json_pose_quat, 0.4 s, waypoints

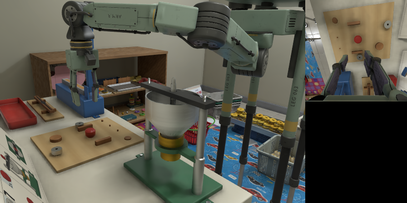R 750 -258 924, 0 1 -100, 99 -17 0, 46. Camera 1096 428 1158, -64 -70 -31, -74 67 1
{"arm": {"position": [0.750, -0.258, 0.924], "rotation": [0.004, -0.765, -0.644, -0.003], "gripper": 0.046}}

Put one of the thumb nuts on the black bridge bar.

{"arm": {"position": [0.759, -0.296, 0.869], "rotation": [0.000, -0.767, -0.641, -0.002]}}
